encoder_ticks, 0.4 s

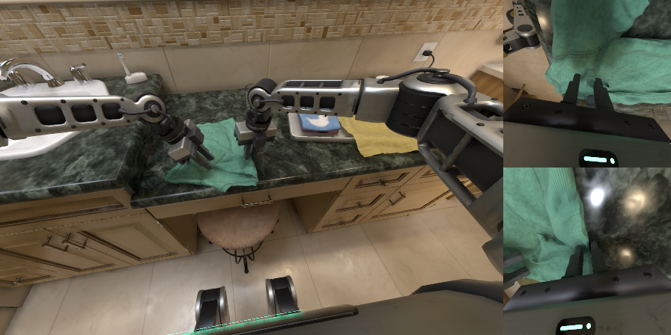R joints 83 23 -97 79 -92 71 44, 511 -61 21, 5 15 -99, 21 -97 -14, 16. L joints 92 34 -110 89 -67 50 129, 482 68 40, 0 -46 -89, 100 -7 3, 26. Torso joints 317. Base. Head -8 50. Camera 116 -11 430, 64 -9 -77, -14 -99 0
2998,2307,944,2946,1006,2851,2550,16,3094,2437,797,3061,1286,2620,3519,26,317,0,0,2048,1957,2617

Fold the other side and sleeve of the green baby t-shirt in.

3004,2310,945,2954,1000,2863,2556,22,3129,2458,811,3080,1302,2656,3524,26,316,0,0,2048,1957,2619
